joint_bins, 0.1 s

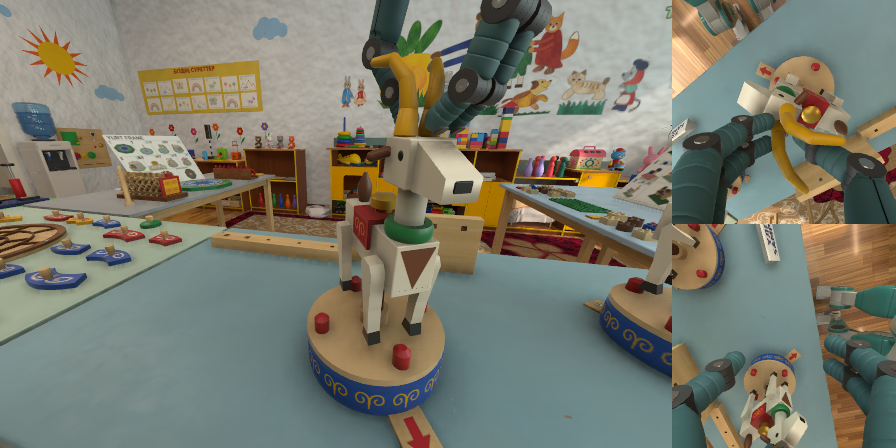R joints 133 67 -81 128 117 -85 -92, 349 -109 272, 0 0 -100, -100 1 0, 71, tips 0 -44 146, 12 43 147, -12 44 147. L joints 148 57 -101 121 -61 71 148, 374 59 260, 4 0 -100, 46 89 2, 16, tips 0 17 145, 12 -16 146, -12 -16 146. Torso joints 413. Base. Head 25 19. Camera 184 39 238, 86 40 -33, 42 -91 0

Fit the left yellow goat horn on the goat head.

128 128 128 128 128 128 128 145 128 128 128 128 128 128 128 128 128 129 128 129 127 129 129 127 31 128 128 128 128 128 128 128 128 128 128 128 128 128 128 128
